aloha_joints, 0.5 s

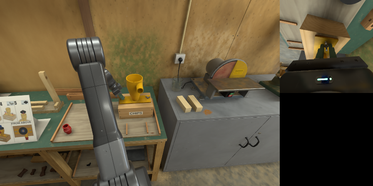R joints -5 46 81 -31 56 106, 625 -102 155, 5 -42 -90, 99 12 0, 16. Torso joints 494. Base. Camera -84 -25 729, 76 -23 -61, -29 -96 0
[-0.088, 0.799, 1.422, -0.539, 0.979, 1.856, 0.14, 0.494, 0.000, 0.000, 0.000]

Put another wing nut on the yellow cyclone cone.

[-0.086, 0.800, 1.422, -0.531, 0.975, 1.851, 0.50, 0.494, 0.000, 0.000, 0.000]
